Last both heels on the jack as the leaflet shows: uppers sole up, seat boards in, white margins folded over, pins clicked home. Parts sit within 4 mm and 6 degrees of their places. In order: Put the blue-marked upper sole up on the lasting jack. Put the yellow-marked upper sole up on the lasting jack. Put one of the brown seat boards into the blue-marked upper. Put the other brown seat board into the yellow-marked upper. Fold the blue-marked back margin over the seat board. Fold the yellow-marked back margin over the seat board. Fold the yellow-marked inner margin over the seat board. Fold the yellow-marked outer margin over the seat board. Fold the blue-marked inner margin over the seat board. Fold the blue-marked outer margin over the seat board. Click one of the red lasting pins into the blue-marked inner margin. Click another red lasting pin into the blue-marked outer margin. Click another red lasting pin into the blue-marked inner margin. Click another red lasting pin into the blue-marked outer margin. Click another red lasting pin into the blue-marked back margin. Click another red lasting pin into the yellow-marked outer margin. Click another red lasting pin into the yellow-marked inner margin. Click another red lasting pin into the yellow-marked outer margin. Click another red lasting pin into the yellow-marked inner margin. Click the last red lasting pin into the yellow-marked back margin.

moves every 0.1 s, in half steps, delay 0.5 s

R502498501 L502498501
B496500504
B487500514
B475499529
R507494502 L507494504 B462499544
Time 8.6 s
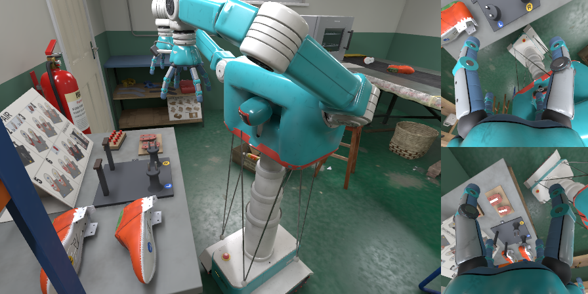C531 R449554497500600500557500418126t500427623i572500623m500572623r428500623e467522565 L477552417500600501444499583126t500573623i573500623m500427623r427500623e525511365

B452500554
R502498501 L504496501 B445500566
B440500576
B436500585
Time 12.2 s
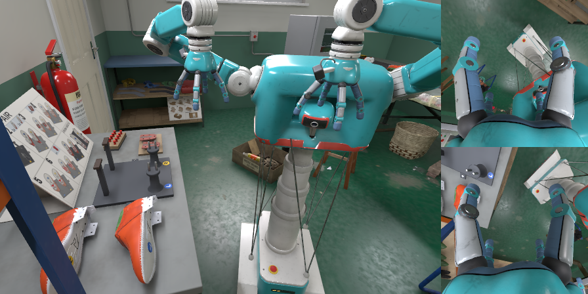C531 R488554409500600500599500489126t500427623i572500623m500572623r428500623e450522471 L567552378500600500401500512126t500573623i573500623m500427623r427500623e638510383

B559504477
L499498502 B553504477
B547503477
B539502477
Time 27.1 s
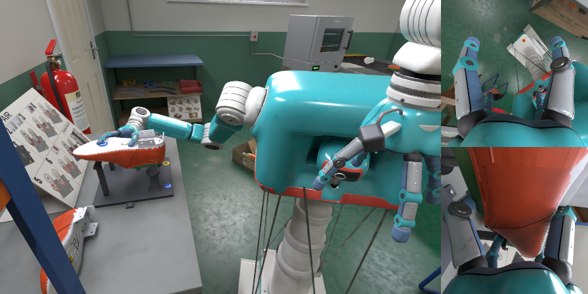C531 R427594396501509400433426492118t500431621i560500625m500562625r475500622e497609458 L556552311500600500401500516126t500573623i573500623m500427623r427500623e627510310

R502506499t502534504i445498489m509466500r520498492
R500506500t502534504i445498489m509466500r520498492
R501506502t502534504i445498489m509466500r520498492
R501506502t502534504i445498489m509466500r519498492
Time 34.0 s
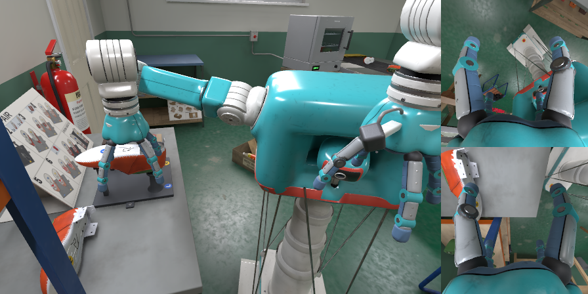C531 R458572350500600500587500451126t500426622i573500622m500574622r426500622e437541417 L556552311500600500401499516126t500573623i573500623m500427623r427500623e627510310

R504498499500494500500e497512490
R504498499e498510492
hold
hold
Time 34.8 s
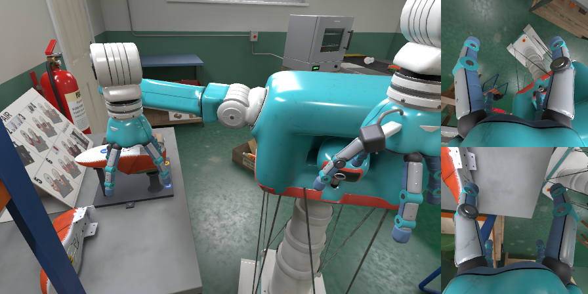C531 R459573350500600500592500461126t500426622i573500622m500574622r426500622e435550412 L556552311500600500401500516126t500573623i573500623m500427623r427500623e627511310

R403542464491506498500e501506510
R396548460484510496500e500516506
R393552459478516494500
R394554460474518495500
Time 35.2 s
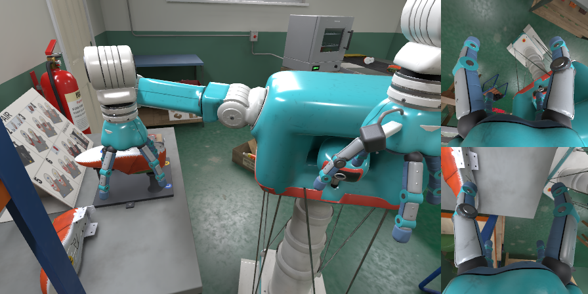C531 R455575348500600500592500461126t500422620i577500621m500577621r423500621e435550413 L556552311500600500401499516126t500573623i573500623m500427623r427500623e627511310

R399554463474518495500
R410556466478516496500
R428552470482512496500
R451542480487508497500
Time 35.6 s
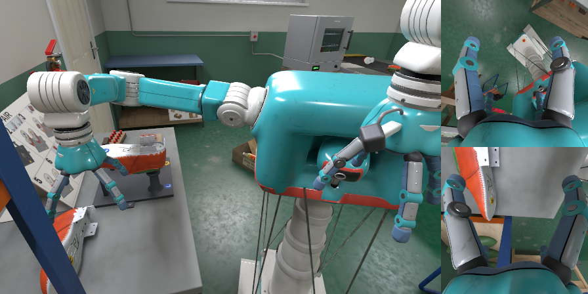C531 R434585339503600492590494456126t500413614i586500615m500587615r414500615e436549415 L556552311500600500401499516126t500573623i573500623m500427623r427500623e627510310

R473532491491506498500
R489518497
R498502499498500501500
hold
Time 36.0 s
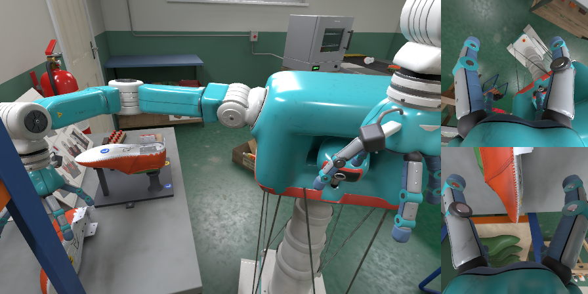C531 R413597331505597475583482447126t500413614i586500614m500587614r413500615e435555414 L556552311500600500401499516126t500573623i573500623m500427623r427500623e627511310

hold
hold
hold
hold
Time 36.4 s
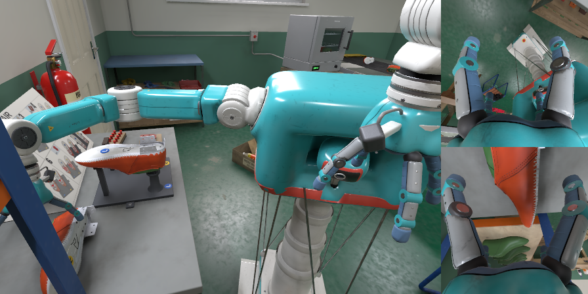C531 R408603329505595469581478445126t500413614i586500614m500587614r413500615e435559412 L556552311500600500401500516126t500573623i573500623m500427623r427500623e627511310

R502526508
R504556515498500501500
R503570518496500501500
R502568514497498503500
R500554508
R499536504
R501518504
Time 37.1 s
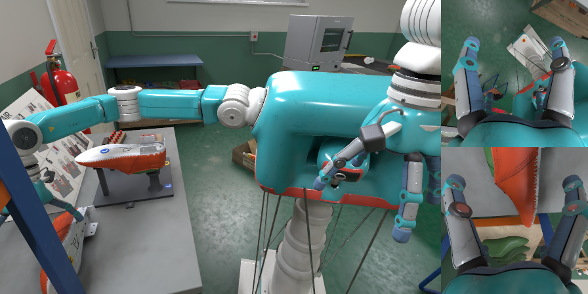C531 R408605329505595469581478446126t500413614i586500614m500587614r413500615e435560413 L556552311500600500401499516126t500573623i573500623m500427623r427500623e627511310

R501504502
hold
Rt500507505i497500503m500495504r506500504
R501498502t500515509i489500507m500487508r514500508
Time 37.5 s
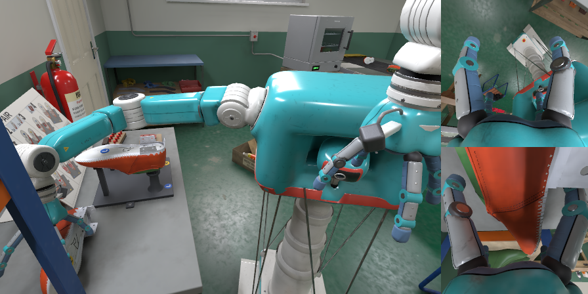C531 R408619332504595468582479447126t500413614i586500614m500587614r413500615e436568416 L556552311500600500401500516126t500573623i573500623m500427623r427500623e627511310

Rt500514508i488500508m500487508
Rt500500499i487500506m500486505r513500505
Ri487500503m500498500r511500502
Ri488500501m500503499r512500501
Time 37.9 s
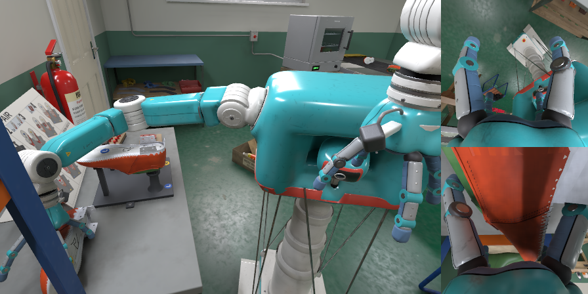C531 R408622332504595468582479447126t500413614i586500614m500587614r413500615e437569416 L556552311500600500401500516126t500573623i573500623m500427623r427500623e627511310

Ri487500501r513500501
Ri501500500r512500500
Rm500501499r512500500
Rr511500500
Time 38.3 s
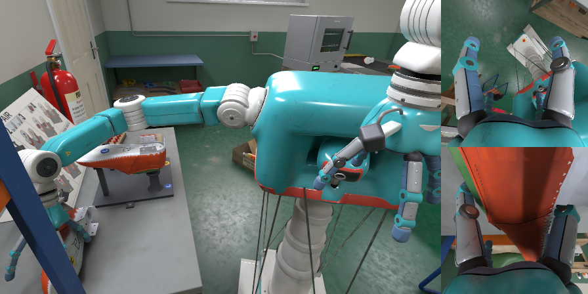C531 R408622332503595468582479447126t500423621i575500622m500575622r427500622e437569416 L556552311500600500401500516126t500573623i573500623m500427623r427500623e627511310

Rr512500500
Rr512500500
Rt500502502i498500501m500501500r508500500
Rt500525509i477500504m500481507r515500498
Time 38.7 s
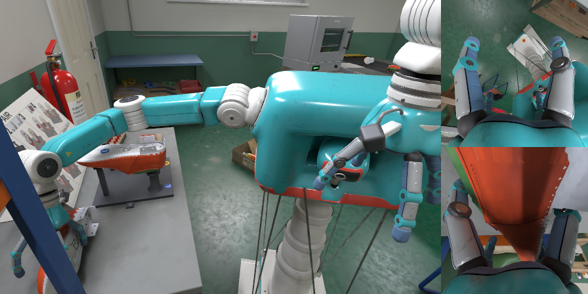C531 R408622332504595468582479447126t500419618i565500623m500578621r442500623e437569416 L556552311500600500401500516126t500573623i573500623m500427623r427500623e627511310

Rt500514505i496500500m500498501r503500500
Rt500506503i502500499m500493502r502500500
Rt500510503i490500502m500490503r508500499
Rt500524505i466500502m500466505r527500491
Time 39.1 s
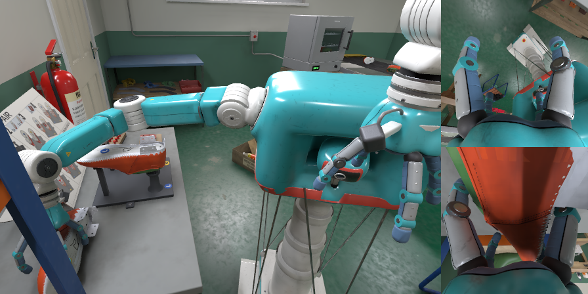C531 R408622332504595468582479447126t500419618i569500623m500578620r456500623e437569416 L556552311500600500401500516126t500573623i573500623m500427623r427500623e627511310

Rt500539503i447500496m500447500r539500480
Rt500541502i443500492m500445497r533500480
Ri443500492m501446496r530500482
Ri446500493
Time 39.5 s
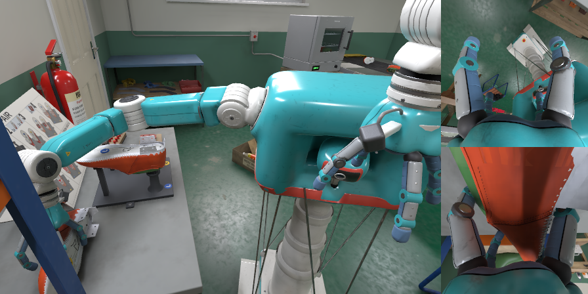C531 R408622332504595468582479447126t500428622i567500623m500572623r464500623e437569416 L556552311500600500401500516126t500573623i573500623m500427623r427500623e627511310

Ri446500492m501447495
hold
Rm501448496
Rm502448495r529500483
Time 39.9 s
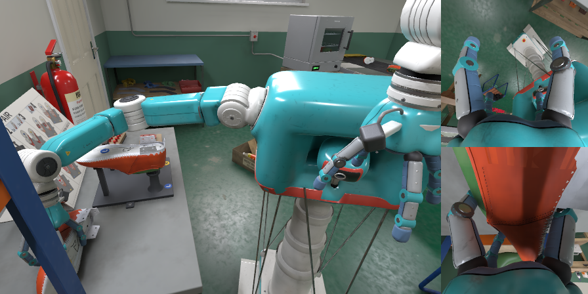C531 R408622332504594467582478447117t500434623i563500624m500565625r476500620e437569416 L556552311500600500401499516126t500573623i573500623m500427623r427500623e627511310

Rm502448495
Ri445501492m502448495
Rm502449496
Rm503449496r528500484
Rm503449496
Ri445501492m503449495r528501484
Ri445501492m504449495r528501484
Ri445501493m504449496
Ri445501493m504450496r528501485
Ri445501492m504450496r528501485
Rt501534502i445501492m505450496r528501485
Rt501534502i445501492m505450496r528501485
Rt501534502i445501492m505450496r528501485
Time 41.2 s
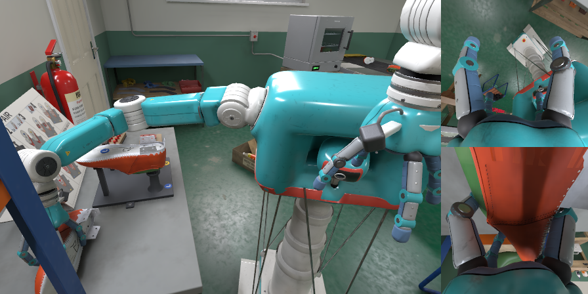C531 R408622332504594467582478447115t500435623i564500624m500564625r477500620e437569416 L556552311500600500401500516126t500573623i573500623m500427623r427500623e627511310

Rt501534502i445501492m505450496r527501485
Ri445501492m505450496r527501485
Rt501534502i445501492m505450496r527501486
Rt501534502i445501492m506451496r527501486
R501496502t501534502i445501492m506451496r527501486
R501474502499504498500t501534502i445502492m506451496r527501486
R501444504496508495500t501534502i445502492m506451496r526501487
R504408514490514486500t501534502i445502492m506451496r526501487
R509386526487520476500t501534502i445502492m506451496r526501487e507484533
R521382540483528469500t501534502i445502492m506451496r526501487
R536388550480532466500t501534502i445502492m506451496r526501487
R554400560477534463500t501534502i445502492m507452496r526501487
R567408565476538459500t501534502i445502492m507452496r526501487
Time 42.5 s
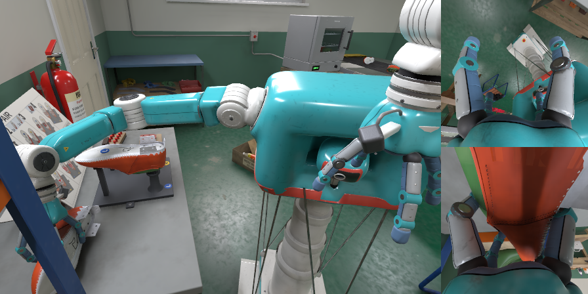C531 R408617333505594465580475445115t500435623i564500624m500564625r477500620e437567417 L556552311500600500401500516126t500573623i573500623m500427623r427500623e627511310

R574420567476538457500t501534502i444502492m507452496r526501487
R579428570473538455500t501534502i444502492m507452496r525501487
R581434577473540455500t501534502i444502492m507452496r525501487
R581440584473542453500t501534502i444502492m507452496r525501488
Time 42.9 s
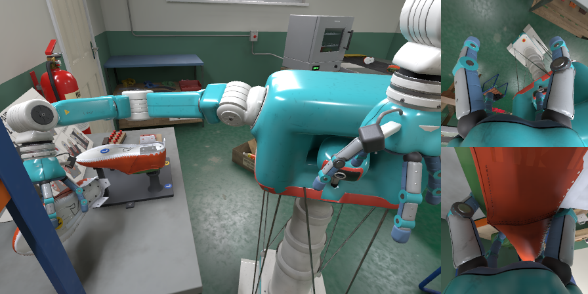C531 R413594339517586452561452437115t500435623i564500624m500563625r477500620e439566427 L556552311500600500401500516126t500573623i573500623m500427623r427500623e627510310

R575446592473540453500t501534502i444502492m507452496r525501488e598564571
R560452600473538455500t501534502i444502492m507453496r525501488e606558562
R536458610473538455500t501534502i444502492m508453496r525501488e610546555
R513466617474536457500t501534502i444502492m508453496r525501488e605534544
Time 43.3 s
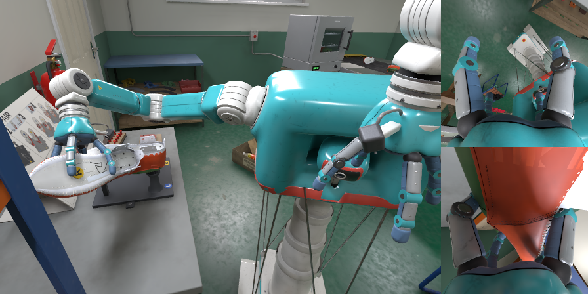C531 R429577353526568431524427436115t500435623i563500624m500563625r477500620e450577444 L556552311500600500401500516126t500573623i573500623m500427623r427500623e627510310

R484478618477534461500t501534502i444502492m508453496r525501488e589524532
R461490616477530463500t501534502i444502492m508453496r524501488
R443502611480526466500t501534502i444502492m508453496r524501489
R436512607484522473500t501534502i444502492m508453496r524501489e521500509
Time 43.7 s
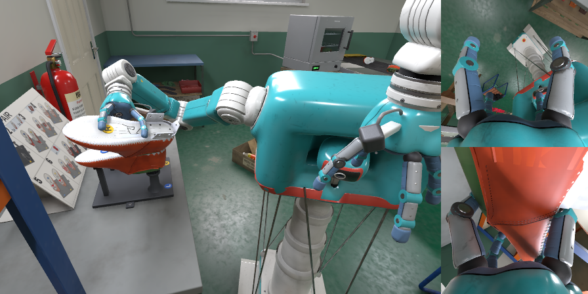C531 R444565372521545413479415452115t500435623i563500624m500563625r477500621e470589460 L556552311500600500401500516126t500573623i573500623m500427623r427500623e627510310

R434526599491514484500t501534502i444502492m508454496r524501489e497496503
R433540595t501534502i444502492m508454496r524501489e479490499
R444562584499500498500t501534502i444502492m508454496r524501489e478494496
R459580571t501534502i444502492m508454496r524501489e488502493
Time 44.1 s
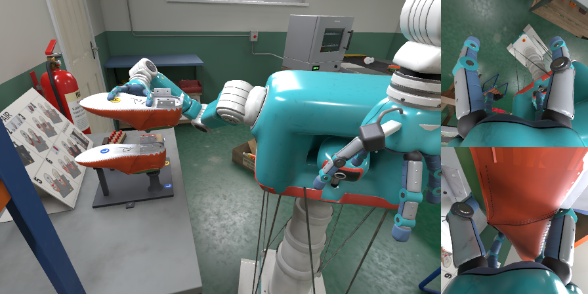C531 R441560396508524403446420475115t500435623i563500624m500563625r477500621e489594467 L556552311500600500401500516126t500573623i573500623m500427623r427500623e627510310

R478586549499500498500t501534502i444502492m509454496r524501489e504502501
R493582527t501533502i444501491m509454496r524501489e513506501
R499560513t501533502i444501491m509454496r523501489
R501536504t501534502i444501492m509455497r523501490
